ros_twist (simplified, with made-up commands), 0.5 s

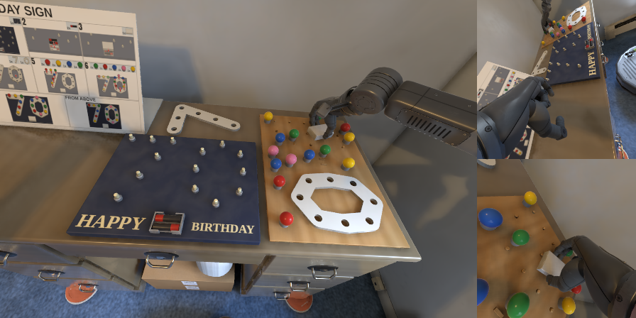R 615 -423 26, 1 -21 -98, 100 6 0, 39, tips 15 19 124, 23 73 125, 7 74 125, -10 40 61, -20 39 55. L 546 337 154, 0 0 -100, -25 97 0, 31, tips 16 -15 107, 16 -79 107, 6 -44 74, -10 -40 66, -22 -39 59. Base. Head -15 33. Camera 224 -23 411, 62 -22 -75, -25 -97 8

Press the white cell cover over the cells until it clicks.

right_twist: {linear: {x: -0.023, y: 0.051, z: 0.095}, angular: {x: 0.00, y: 0.00, z: -0.04}}
right_gripper: {position: 0.025}
right_thumb: {thumb_x: 0.002, thumb_y: 0.002, thumb_z: -0.002}
right_index: {index_x: 0.000, index_y: 0.000, index_z: 0.000}
right_middle: {middle_x: 0.000, middle_y: 0.000, middle_z: 0.000}
right_ring: {ring_x: 0.000, ring_y: 0.000, ring_z: -0.005}
right_little: {little_x: -0.002, little_y: 0.002, little_z: -0.005}
left_twist: {linear: {x: 0.000, y: 0.000, z: 0.000}, angular: {x: 0.00, y: 0.00, z: 0.00}}
left_gripper: {position: 0.031}
left_thumb: {thumb_x: 0.000, thumb_y: 0.000, thumb_z: 0.000}
left_index: {index_x: 0.000, index_y: 0.000, index_z: 0.000}
left_middle: {middle_x: 0.000, middle_y: 0.000, middle_z: 0.000}
left_ring: {ring_x: 0.000, ring_y: 0.000, ring_z: 0.000}
left_little: {little_x: 0.000, little_y: 0.000, little_z: 0.000}
cmd_vel: {linear: {x: 0.000, y: 0.000}, angular: {z: 0.000}}
head: {pan: 0.00, tilt: 0.00}
